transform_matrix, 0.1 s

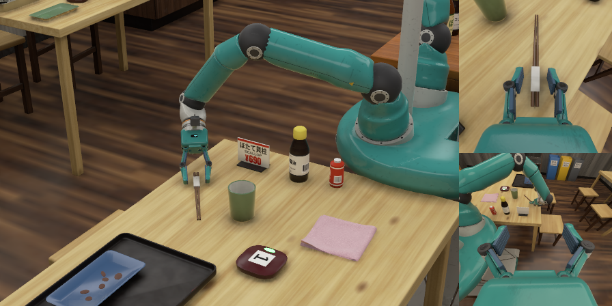R 435 -74 366, 1 95 -31, 99 2 11, 96. L 430 510 19, -47 65 -59, 81 59 0, 45. Camera -594 1935 1020, 48 -74 -47, -85 -53 -2
right matrix: -0.115 0.993 0.013 0.435 0.307 0.023 0.952 -0.074 0.945 0.113 -0.307 0.366; gripper: 0.096
left matrix: -0.346 0.809 -0.475 0.430 0.480 0.588 0.652 0.510 0.806 -0.002 -0.592 0.019; gripper: 0.045

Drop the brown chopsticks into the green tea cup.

left matrix: -0.347 0.809 -0.474 0.430 0.480 0.588 0.651 0.510 0.806 -0.002 -0.593 0.019; gripper: 0.014
